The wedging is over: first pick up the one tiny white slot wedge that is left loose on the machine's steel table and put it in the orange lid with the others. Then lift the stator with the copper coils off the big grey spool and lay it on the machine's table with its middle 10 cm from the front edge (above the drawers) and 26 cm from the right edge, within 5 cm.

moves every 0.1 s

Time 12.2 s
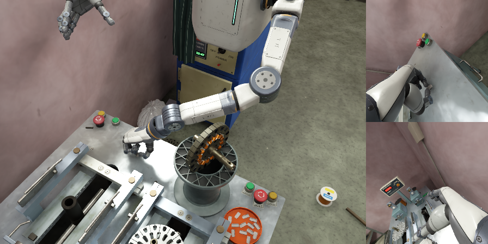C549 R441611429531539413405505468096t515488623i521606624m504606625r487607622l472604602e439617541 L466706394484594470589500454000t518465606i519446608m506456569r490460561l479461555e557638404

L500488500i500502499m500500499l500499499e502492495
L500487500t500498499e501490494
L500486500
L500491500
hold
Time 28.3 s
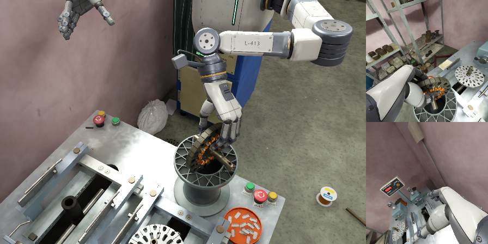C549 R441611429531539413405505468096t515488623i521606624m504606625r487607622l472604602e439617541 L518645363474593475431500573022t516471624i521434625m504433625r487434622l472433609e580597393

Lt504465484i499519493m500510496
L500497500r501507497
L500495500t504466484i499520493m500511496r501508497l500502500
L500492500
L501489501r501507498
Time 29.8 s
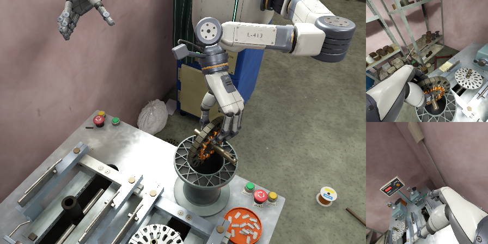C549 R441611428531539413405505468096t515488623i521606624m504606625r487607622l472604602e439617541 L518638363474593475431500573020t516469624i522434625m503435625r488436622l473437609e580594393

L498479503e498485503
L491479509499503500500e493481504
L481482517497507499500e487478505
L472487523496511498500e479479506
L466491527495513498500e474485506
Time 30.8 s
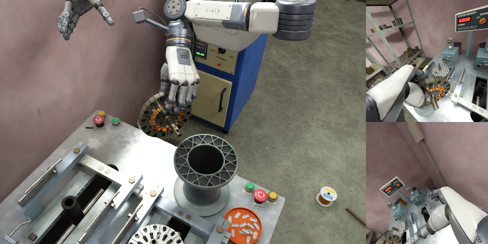C549 R441612428531539413405505468096t515488623i521606624m504606625r487607622l472604602e439617541 L490637384470591471464517592020t516469624i522434625m503435625r488436622l473437609e559585398

L476527520492515498500e476515504
L479532517492515498500
L481535513491515498500
L483537509489514498500
L485537506489513499500e485533503
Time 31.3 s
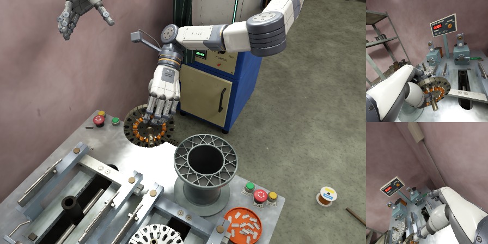C549 R441612428531539413405505468096t515488623i521606624m504606625r487607622l472604602e439617541 L479657391465587466491533594020t515470624i522435625m504435625r488436622l473437609e548596400

L485538504489514499500e493542499
L486537502489514499500e497548502
L488531500489511500500e501543503
L490526499490509500500e502537505
L493520499492508500500e503530505
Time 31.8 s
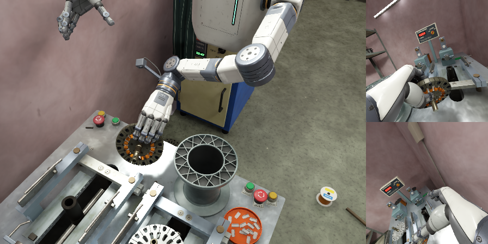C549 R441611428531539413405505468096t515488623i521606624m504606625r487607622l472604602e439617541 L472676391459582460510548587020t515470624i522435625m504435625r488436622l473437609e546619401

L495514499494506500500e505523504
L498506499496503501500t504465484i498520492m501509497e504513502
Le502504500
hold
hold
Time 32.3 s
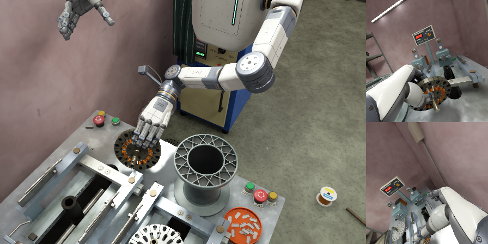C549 R441612428531539413405505468096t515488623i521606624m504606625r487607622l472604602e439617541 L470681391456580458514552584020t516471624i519435625m504436625r488438621l473437609e548626402

L501495500498500500500t503464484m500508497r500503499
hold
L500498502498500500500
L498501503497500501500
L498505505496500501500e496513507
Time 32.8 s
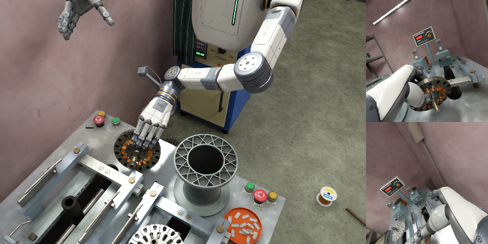C549 R441612428531539413405505468096t515488623i521606624m504606625r487607622l472604602e439617541 L469682391456578456514555583020t515471624i519435625m504436625r488438621l473437609e547627403

L498506505495500501500e498516508
L499505507493500501500e497516509
L501505509491500501500e496516510
L502506511491501502500e497518511
L502507511491501502500e498520512
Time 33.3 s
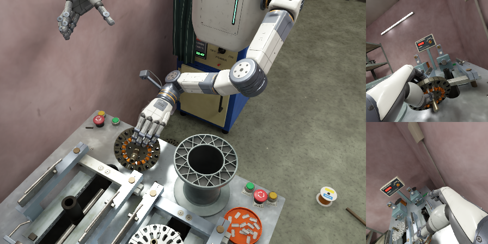C549 R441611429531539413405505468096t515488623i521606624m504606625r487607622l472604602e439617541 L469685395454570445512566574020t515471624i519435625m504436625r488438621l473437609e546636408

L502507511491500501500e500521513
L502507510491500501500r500502500e501521514
L502507509491500502500e501520515
L502508509491500502500e501520515
L502509509491500501500e501520516
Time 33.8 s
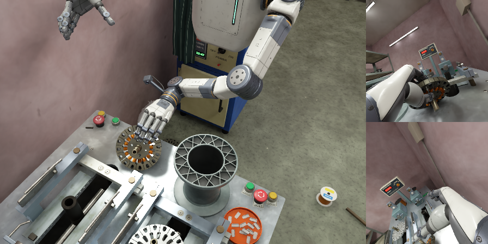C549 R441612429531539413405505468096t515488623i521606624m504606625r487607622l472604602e439617541 L470689400452558434510578561020t515471624i519436625m504437625r487438622l473437609e546647415

L501509508491500501500e502518517
L501509507491500502500e501516517
L501508507492501502500e500513516
L501508504t502480494i501509498m500503499r500501500
L500504501499500500500t501500500i500499500m500500501r500501500
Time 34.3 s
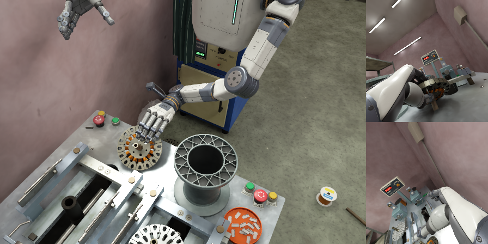C549 R441611429531539413405505468096t515488623i521606624m504606625r487607622l472604602e439617541 L470693403451547427508586550021t514473624i520437624m504437625r487437622l473437609e546654424

L500501500t501502500i500497500m500498500r500498500l500498500
Lt500503500i499495500m500496500r500496500l500495500
Lt500508499i500490500m500491499r500489499l500490500
Li500491501m500491500l500490500
Lt501504500i501496501m500495501l500492500
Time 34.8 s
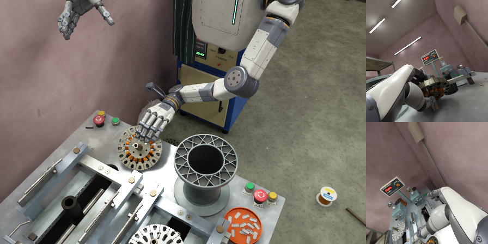C549 R441611429531539413405505468096t515488623i521606624m504606625r487607622l472604602e439617541 L470693403451548427508586551039t514481624i520426625m504427625r487427621l473426609e546654424

Lr500498500
L501497505t501505500i501495500m500494500r500494500l500493500
L503492515t500505500m500494500e505505501
L504487522e509509504
L504486524e510511507
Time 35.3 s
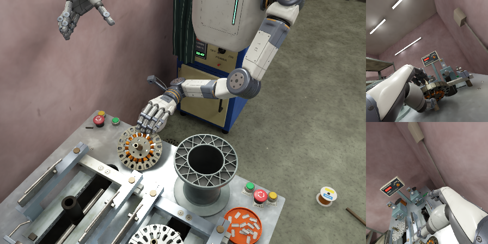C549 R441611429531539413405505468096t515488623i521606624m504606625r487607622l472604602e439617541 L472689410451548427508586551050t515486624i521421625m504421625r487421621l473419610e548656425

L504484524501500499500e511510507
L504480525503501498500e512510506
L504474522506502497500e514508503
L503470516510502495500e515507501
L502468512513503493500e513507504
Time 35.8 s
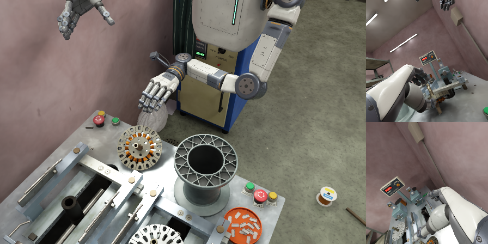C549 R441611429531539413405505468096t515488623i521606624m504606625r487607622l472604602e439617541 L474678421453557433514580559050t515486624i521421625m504421625r487421621l473419610e555661427

L501470510513503493500e510508508
L501475508510502495500e503506509
L501479507508502496500e498502506
L501486505506501497500
L500494502
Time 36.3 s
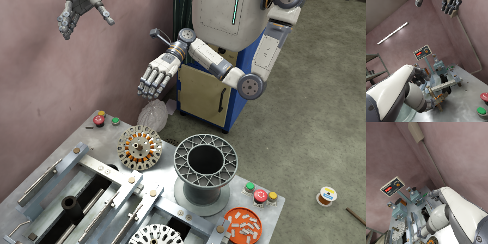C549 R441611429531539413405505468096t515488623i521606624m504606625r487607622l472604602e439617541 L474666425457573448524566572050t515486624i521421625m504421625r487421621l473419610e557663430

hold
hold
hold
hold
hold
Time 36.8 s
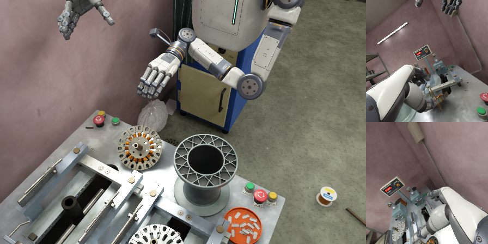C549 R441611429531539413405505468096t515488623i521606624m504606625r487607622l472604602e439617541 L474666425457573448524565572050t515486624i521421625m504421625r487421621l473419609e556663430

hold
hold
hold
hold
hold
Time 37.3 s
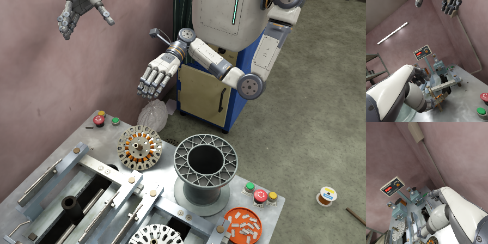C549 R441611429531539413405505468096t515488623i521606624m504606625r487607622l472604602e439617541 L474666425457573448524565572050t515486624i521421625m504421625r487421621l473419610e556663430

done
